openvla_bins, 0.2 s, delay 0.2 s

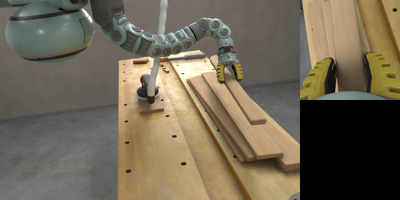R 317 -82 1165, 9 98 -20, -99 10 5, 45. Camera 644, -11 -91 -40

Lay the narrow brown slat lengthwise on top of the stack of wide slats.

136 103 144 129 124 127 105
